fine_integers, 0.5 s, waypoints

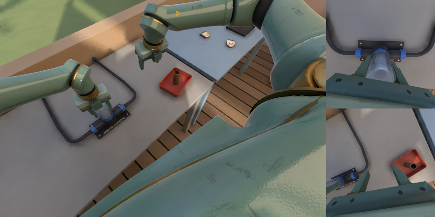R 520 -263 959, 33 -2 -95, -5 -100 0, 64. L 495 -2 857, -1 0 -100, -4 -100 0, 55. Base. Camera 115 -39 1372, 40 -29 -87, -59 -81 0
52003,-26335,95950,30880,-699,5176,6388,49511,-232,85690,31401,-671,-232,5454,0,0,0

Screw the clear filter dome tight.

52037,-26361,96000,30881,-541,5184,6388,49526,-283,85742,31352,-1277,-148,8463,23,-28,-5
